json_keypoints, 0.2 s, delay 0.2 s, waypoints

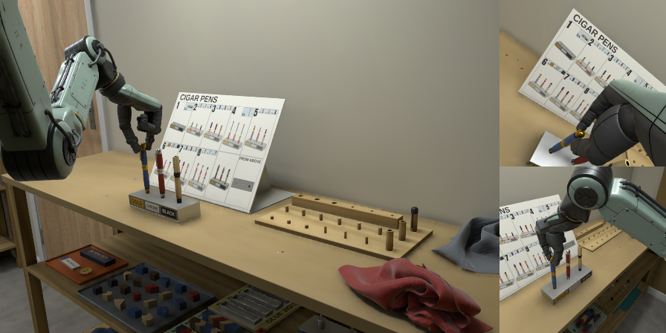R 396 492 168, 3 0 -100, 96 29 2, 4, tips 20 39 149, 21 70 150, 8 54 76, -13 52 68. Camera 134 -702 414, 41 88 -26, 90 -43 -4
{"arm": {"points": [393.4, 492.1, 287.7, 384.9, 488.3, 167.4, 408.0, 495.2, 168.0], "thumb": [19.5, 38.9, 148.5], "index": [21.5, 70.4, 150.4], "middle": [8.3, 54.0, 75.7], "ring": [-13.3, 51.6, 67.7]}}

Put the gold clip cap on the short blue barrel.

{"arm": {"points": [395.5, 498.3, 283.7, 389.1, 495.3, 163.5, 408.3, 501.0, 164.0], "thumb": [21.1, 48.3, 146.2], "index": [22.4, 62.3, 148.4], "middle": [8.3, 54.1, 75.7], "ring": [-13.3, 50.8, 67.4]}}
